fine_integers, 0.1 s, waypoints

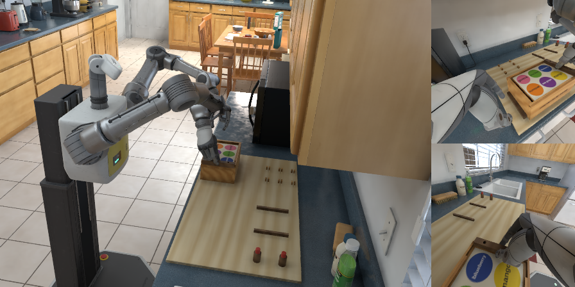R 522 49 112, 44 -1 -90, -3 -100 0, 2, tips 16 38 134, 17 63 135, 7 49 68, -11 46 61. L 480 328 139, -7 -41 -91, -99 17 0, 24, tips 14 -23 134, 16 -79 136, 7 -47 80, -11 -43 72. Base. Camera 706 -1369 907, -12 89 -45, 98 16 6
52152,4893,11212,30561,-439,7046,209,1646,3776,13397,1718,6299,13511,697,4910,6791,-1085,4632,6053,47952,32829,13870,18031,-21323,3895,2417,1403,-2275,13374,1624,-7914,13556,694,-4710,8003,-1050,-4314,7163,0,0,0

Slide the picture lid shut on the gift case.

52230,6109,11187,30604,-352,7010,0,1642,3855,13406,1807,6291,13508,690,4910,6807,-1087,4565,6027,47989,32684,13893,17914,-21353,3799,2320,1416,-2253,13377,1633,-7880,13499,617,-4704,8002,-1052,-4314,7173,-21,91,10
